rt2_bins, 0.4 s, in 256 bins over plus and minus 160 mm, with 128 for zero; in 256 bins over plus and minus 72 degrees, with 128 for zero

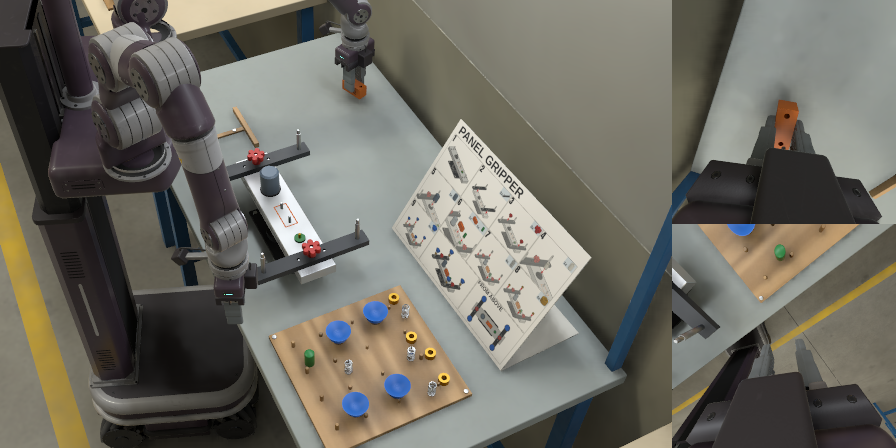R 231 -453 153, 0 0 -100, -10 -100 0, 33. L 537 318 37, 0 0 -100, -77 -64 0, 25. Base. Camera 321 -1416 1448, 7 66 -74, 100 -10 0

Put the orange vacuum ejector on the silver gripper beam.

0 185 114 93 128 129 128 166 124 64 145 128 127 123 254 128 128 128
